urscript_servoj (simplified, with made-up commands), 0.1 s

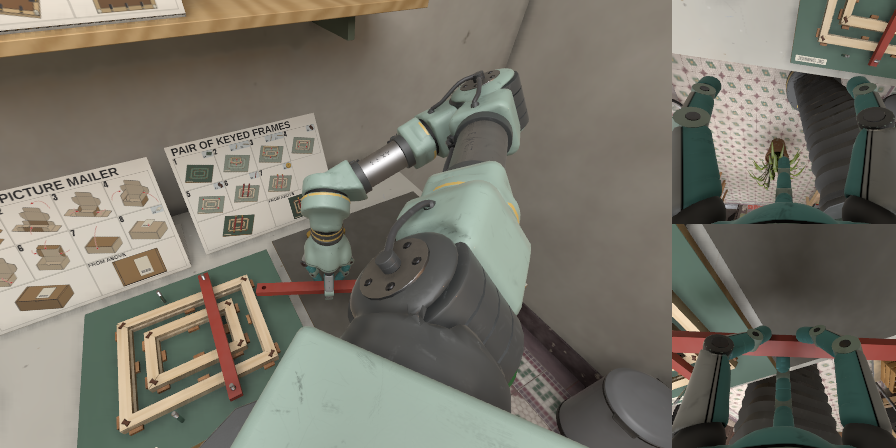R joints 47 96 -79 135 -132 77 24, 239 -435 116, 0 0 -100, -100 3 0, 33, tips 0 -25 147, 21 13 147, -21 11 147. L joints 108 27 -94 107 -108 109 -45, 445 84 345, 0 0 -100, 0 -100 0, 142, tips 0 82 147, 71 -41 147, -71 -41 147. Torso joints 506. Base. Head -65 44. Camera 60 -78 685, 30 -65 -70, -91 -42 0
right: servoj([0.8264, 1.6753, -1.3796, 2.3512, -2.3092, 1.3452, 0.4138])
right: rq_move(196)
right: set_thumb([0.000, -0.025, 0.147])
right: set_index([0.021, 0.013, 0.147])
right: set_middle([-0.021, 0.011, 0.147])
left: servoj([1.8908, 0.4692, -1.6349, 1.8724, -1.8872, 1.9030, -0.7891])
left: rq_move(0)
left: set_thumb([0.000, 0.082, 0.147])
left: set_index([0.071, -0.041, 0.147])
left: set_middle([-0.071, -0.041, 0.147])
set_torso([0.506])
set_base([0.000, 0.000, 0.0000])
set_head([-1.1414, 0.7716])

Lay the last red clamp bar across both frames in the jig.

right: servoj([0.8858, 1.4709, -1.2915, 2.2711, -2.3573, 1.5679, 0.6103])
right: rq_move(223)
right: set_thumb([0.000, -0.022, 0.146])
right: set_index([0.017, 0.014, 0.146])
right: set_middle([-0.011, 0.004, 0.142])
left: servoj([1.8913, 0.4714, -1.6339, 1.8752, -1.8869, 1.9029, -0.7879])
set_base([0.000, 0.000, -0.0002])
